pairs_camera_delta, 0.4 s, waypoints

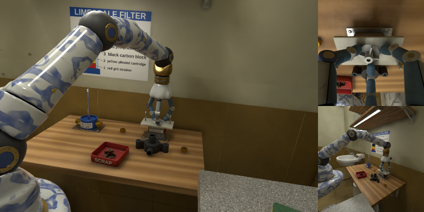R 0 51 888, -7 95 31, 78 25 -58, 40, tips 0 -28 146, 24 14 146, -24 14 146. Base. Camera 414, 7 -95 -32

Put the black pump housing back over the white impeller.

position x=+1 y=-46 z=-29 rotation rx=-0.1 ry=-2.8 rz=-0.8 index index_x=+0 index_y=+0 index_z=+0 middle middle_x=-1 middle_y=+1 middle_z=+0 | base forward=+0 left=+0 turn_left=+0.0
